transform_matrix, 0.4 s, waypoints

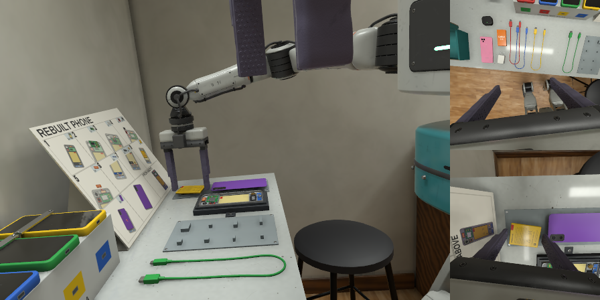R 478 -572 25, 0 0 -100, -92 39 0, 88. L 421 126 326, 0 0 -100, 0 -100 0, 128. Camera 494 344 313, -14 -97 -21, -98 16 -11
right matrix: -0.394 -0.919 -0.002 0.478 -0.919 0.394 0.000 -0.572 0.001 0.002 -1.000 0.025; gripper: 0.088
left matrix: 1.000 0.001 0.001 0.421 0.001 -1.000 -0.001 0.126 0.001 0.001 -1.000 0.326; gripper: 0.128

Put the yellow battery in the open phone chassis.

right matrix: -0.393 -0.919 0.002 0.477 -0.919 0.393 0.003 -0.572 -0.003 -0.001 -1.000 0.025; gripper: 0.072
left matrix: 1.000 0.006 0.001 0.422 0.006 -1.000 -0.001 0.126 0.001 0.001 -1.000 0.326
